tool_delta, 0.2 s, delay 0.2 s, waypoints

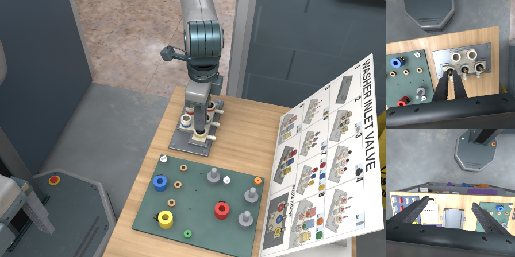R -256 538 173, 0 100 0, 36 0 93, 128. L 21 706 594, 0 100 0, 26 0 96, 14. Camera 776, 0 78 63, 100 0 0

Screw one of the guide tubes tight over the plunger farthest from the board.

R500500500500500500500 L494490472500500478500
